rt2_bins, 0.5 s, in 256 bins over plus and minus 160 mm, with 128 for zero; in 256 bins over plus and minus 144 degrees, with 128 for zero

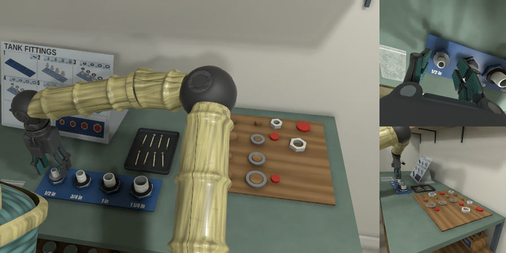R 603 247 69, 0 0 -100, 0 -100 0, 60. Base. Camera -39 -262 869, 73 11 -67, 14 -99 -1

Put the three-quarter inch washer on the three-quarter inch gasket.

0 156 59 148 128 128 123 118 128 128 128
